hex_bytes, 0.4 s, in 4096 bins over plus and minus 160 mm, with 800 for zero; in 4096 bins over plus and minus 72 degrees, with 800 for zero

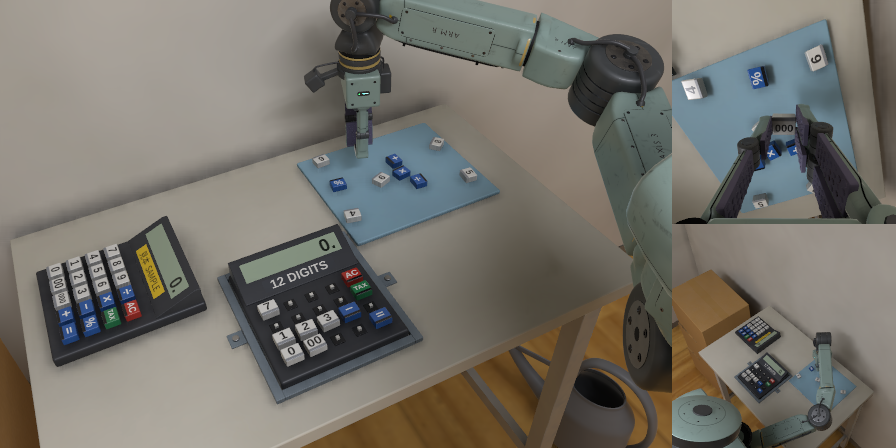R 14 613 884, -1 100 3, -11 -3 99, 24. Base. Camera 1510, -3 67 74, 100 4 0

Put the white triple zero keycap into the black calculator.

98D2857C67BD82E43BD82800800800
